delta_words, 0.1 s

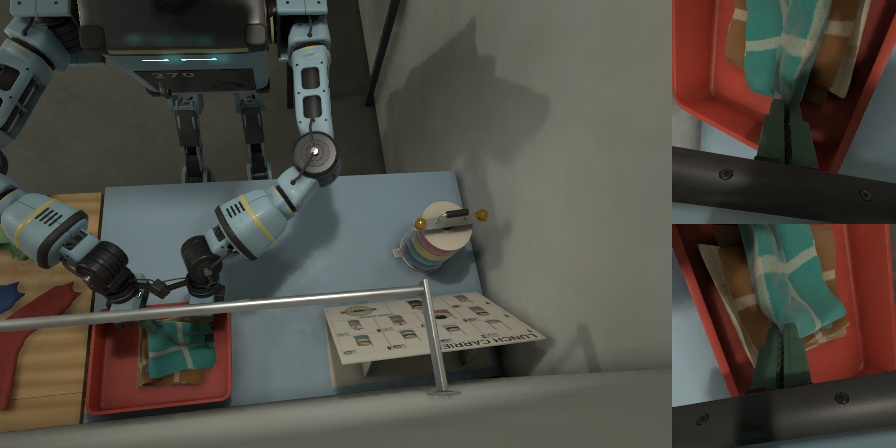R -318 1029 133, 28 84 -46, 7 -50 -86, 3. L -202 1034 144, -7 86 -50, -9 50 86, 3. Base. Camera 1106, 9 93 36, 99 -10 0

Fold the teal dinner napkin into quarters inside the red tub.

R up 4 near 4 tipnear 1 open 1 L up 4 near 4 tipnear 1 open 1
